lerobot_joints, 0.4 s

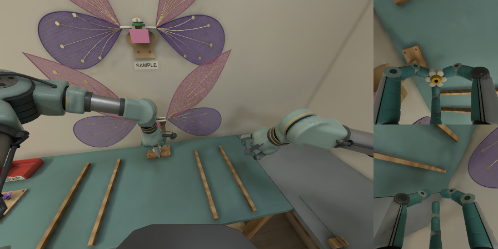R joints 97 64 -88 131 94 -91 98, 496 -266 217, 56 9 -82, 83 -4 56, 23, tips 0 -19 146, 17 10 146, -16 9 146. L joints 116 29 -122 105 118 -73 114, 526 137 164, 19 -2 -98, -91 -39 -16, 27, tips 0 22 131, 19 -10 131, -18 -10 131. Torso joints 323. Base. Head 0 34. Camera 114 -1 596, 82 0 -57, 0 -100 0
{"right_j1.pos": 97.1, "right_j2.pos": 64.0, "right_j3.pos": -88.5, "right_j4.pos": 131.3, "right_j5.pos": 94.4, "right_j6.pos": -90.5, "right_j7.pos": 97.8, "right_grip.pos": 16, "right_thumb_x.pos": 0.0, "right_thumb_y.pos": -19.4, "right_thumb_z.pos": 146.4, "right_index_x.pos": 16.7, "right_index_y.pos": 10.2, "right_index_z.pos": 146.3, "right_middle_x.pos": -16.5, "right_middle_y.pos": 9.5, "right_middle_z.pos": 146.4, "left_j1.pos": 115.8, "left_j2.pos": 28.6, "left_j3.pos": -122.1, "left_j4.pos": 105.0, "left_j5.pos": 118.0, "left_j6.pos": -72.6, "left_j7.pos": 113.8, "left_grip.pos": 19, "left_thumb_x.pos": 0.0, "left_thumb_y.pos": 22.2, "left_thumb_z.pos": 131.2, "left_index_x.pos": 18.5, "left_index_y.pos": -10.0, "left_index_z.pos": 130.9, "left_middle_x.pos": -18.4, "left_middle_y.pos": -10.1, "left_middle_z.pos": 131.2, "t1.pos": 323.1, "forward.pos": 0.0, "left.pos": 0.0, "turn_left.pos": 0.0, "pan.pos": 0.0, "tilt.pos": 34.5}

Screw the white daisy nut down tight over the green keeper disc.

{"right_j1.pos": 97.1, "right_j2.pos": 63.9, "right_j3.pos": -88.5, "right_j4.pos": 131.1, "right_j5.pos": 94.4, "right_j6.pos": -90.5, "right_j7.pos": 97.7, "right_grip.pos": 16, "right_thumb_x.pos": 0.0, "right_thumb_y.pos": -19.9, "right_thumb_z.pos": 146.4, "right_index_x.pos": 17.5, "right_index_y.pos": 10.7, "right_index_z.pos": 146.4, "right_middle_x.pos": -16.7, "right_middle_y.pos": 9.9, "right_middle_z.pos": 146.3, "left_j1.pos": 128.3, "left_j2.pos": 30.4, "left_j3.pos": -122.2, "left_j4.pos": 99.7, "left_j5.pos": 134.9, "left_j6.pos": -81.5, "left_j7.pos": 117.6, "left_grip.pos": 8, "left_thumb_x.pos": 0.0, "left_thumb_y.pos": 9.5, "left_thumb_z.pos": 123.6, "left_index_x.pos": 0.9, "left_index_y.pos": -0.3, "left_index_z.pos": 119.2, "left_middle_x.pos": -0.6, "left_middle_y.pos": -0.3, "left_middle_z.pos": 118.7, "t1.pos": 323.1, "forward.pos": 0.0, "left.pos": 0.0, "turn_left.pos": 0.0, "pan.pos": 0.0, "tilt.pos": 34.5}
